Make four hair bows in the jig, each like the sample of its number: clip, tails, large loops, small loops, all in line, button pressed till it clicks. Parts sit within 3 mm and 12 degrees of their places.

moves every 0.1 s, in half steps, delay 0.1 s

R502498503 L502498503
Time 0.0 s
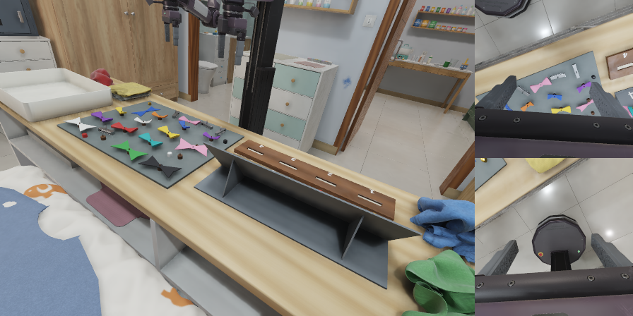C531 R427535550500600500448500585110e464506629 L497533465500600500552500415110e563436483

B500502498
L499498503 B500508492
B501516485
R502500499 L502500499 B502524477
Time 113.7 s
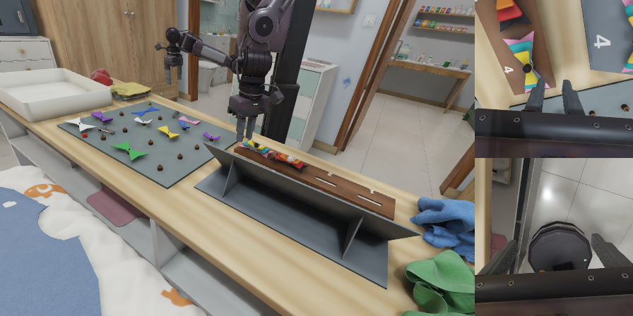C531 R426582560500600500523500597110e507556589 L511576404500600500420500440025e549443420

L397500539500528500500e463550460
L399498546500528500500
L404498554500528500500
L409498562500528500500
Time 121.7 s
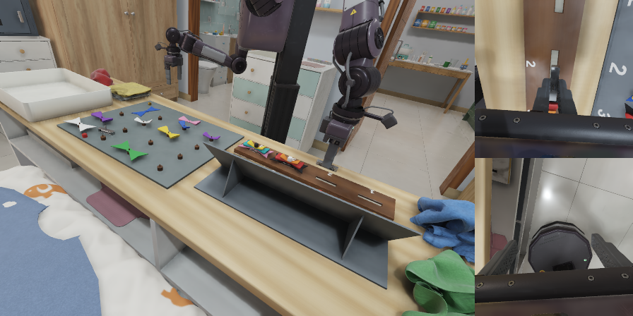C531 R426582560500600500523500597110e507555589 L569576378500600500444500417011e565447428

hold
hold
L501512502
L501526502
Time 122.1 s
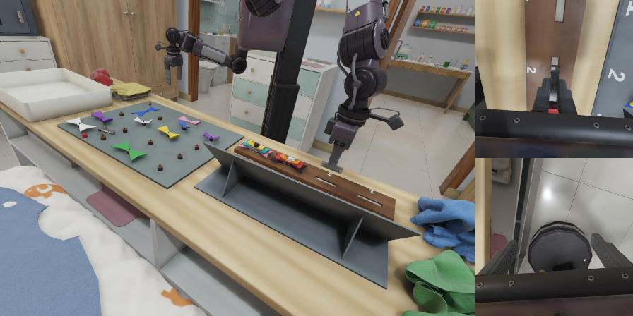C531 R426582560500600500523500597110e507555589 L572576376500600500444500417011e565448427

L501536502
L503538501
L503530501
L501518502
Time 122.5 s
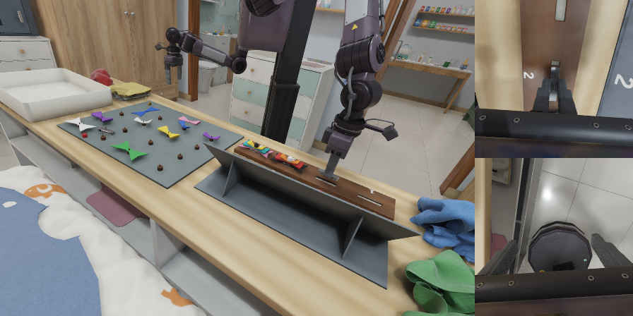C531 R426582560500600500523500597110e507555589 L572584376500600500444500417011e565453424

L501510502
L501508502
hold
L501502502
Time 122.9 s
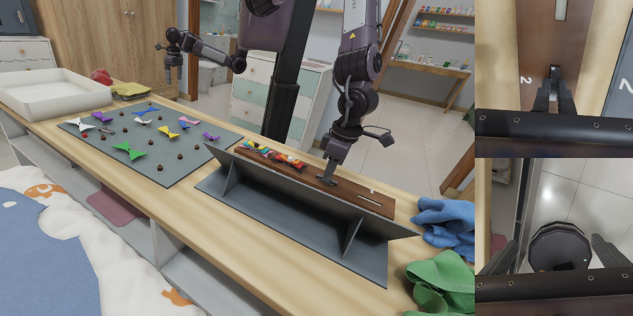C531 R426582560500600500523500597110e507555589 L572587376500600500444500417011e565456423

hold
hold
L501498502498502501514
hold
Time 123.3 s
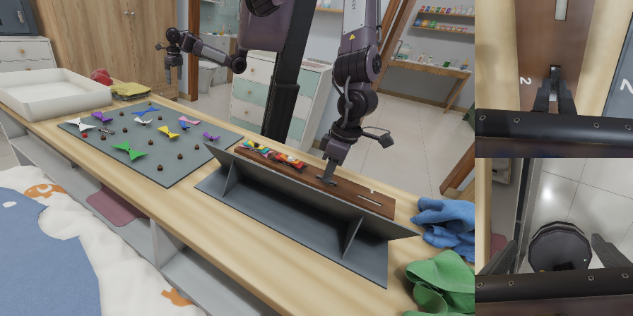C531 R426582560500600500523500597110e507555589 L572587376500600500444500417011e565456423

L501498502500500500500
hold
hold
hold
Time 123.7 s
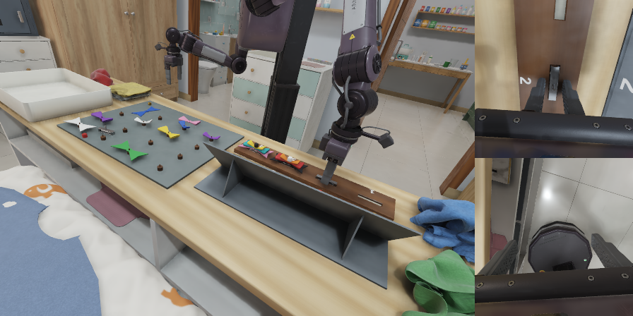C531 R426582560500600500523500597110e507555589 L572587376500600500444500417025e565456423

L502496503
L502484503
L498466504
L480450510500506500500
L461446520500512500500
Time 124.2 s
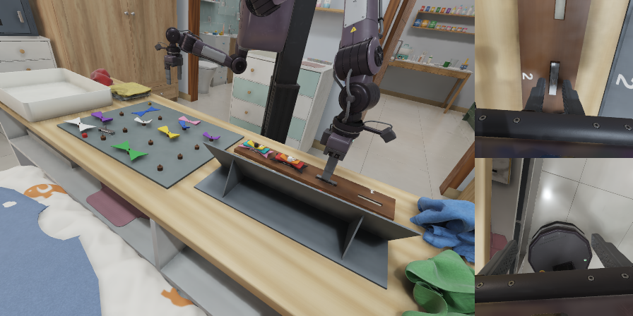C531 R426582560500600500523500597110e507555589 L571582376500600500444500417025e565453424

L435466532500518500500
L413488541500524500500
L403498545501526502500
L403500545501526502500e483490496
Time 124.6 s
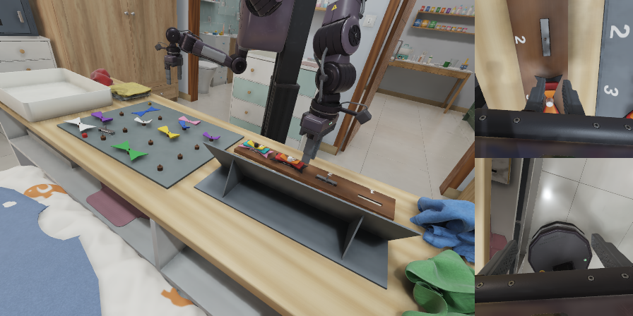C531 R426582560500600500523500597110e507555589 L555576384501600500431500427025e562444427

L405500544500528500500e484496494
L405498544500528500500
L403498545501526502500
L402500543501526502500
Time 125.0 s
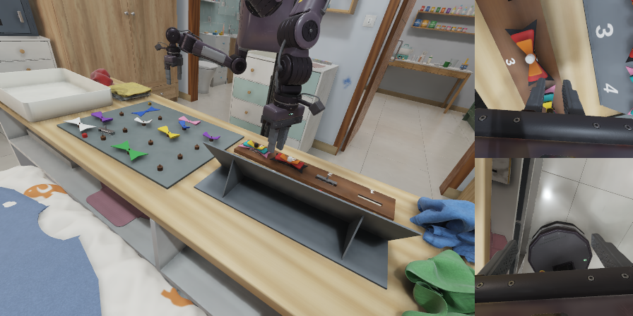C531 R426582560500600500523500597110e507556589 L534576393500600500418500443025e558442426

L402500543500528500500
L404498542500528500500
L403498541500526500500
L403500541500526500500e470534464
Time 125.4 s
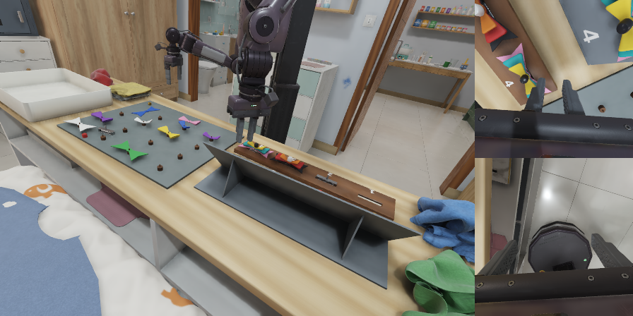C531 R426582560500600500523500597110e507556589 L512576402500600500408500461025e551444421

L404500542500526500500
L402498543501526502500
L405498548501528502500
L408498554498528501500
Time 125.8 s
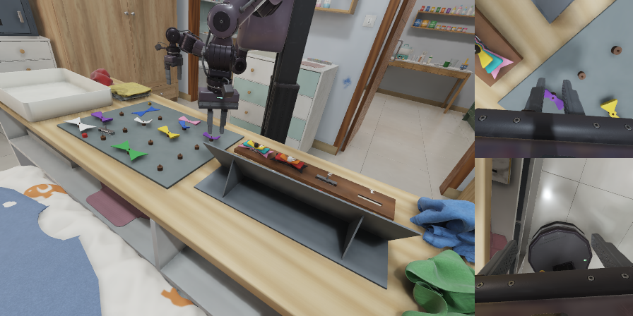C531 R426582560500600500523500597110e507556589 L490576411500600500402500481025e544452413

L413498560498526501500
L417498567500526500500
L422500571500526500500
L423500573500526500500
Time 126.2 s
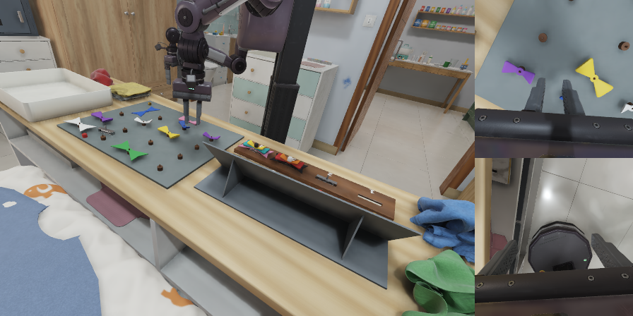C531 R426582560500600500523500597110e507556589 L470576424500600500400500501025e532466406

L423498573500528500500
L423498573500528500500
L433498566500524500500
L444500557500520500500e430560516
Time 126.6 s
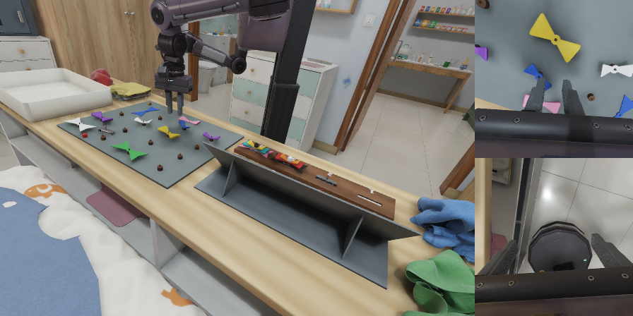C531 R426582560500600500523500597110e507556589 L455577438500600500402500520025e516486404

L446500553498518501500e426528518
L439498558498520501500e413510524
L432496565500524500500e403502533
L425498569500522500500e403500541
